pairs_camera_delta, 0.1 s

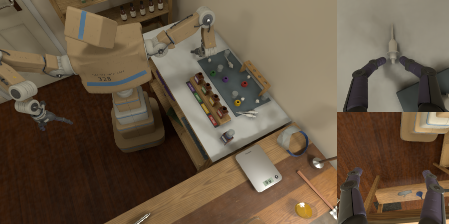R -608 75 1036, 1 43 90, 97 -23 10, 126, tips 0 -74 146, 0 74 147. L 216 -456 1454, -13 -25 96, 99 2 14, 28, tips 0 22 146, 0 -22 147. Base. Camera 1145, -1 -43 -90

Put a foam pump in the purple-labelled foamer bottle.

R: position x=+0 y=+0 z=+0 | L: position x=-1 y=-3 z=+8 rotation rx=+0.0 ry=+0.1 rz=+0.0 grip=-9 thumb thumb_x=+0 thumb_y=-5 thumb_z=+0 index index_x=+0 index_y=+5 index_z=+0 | base forward=+0 left=+0 turn_left=+0.0
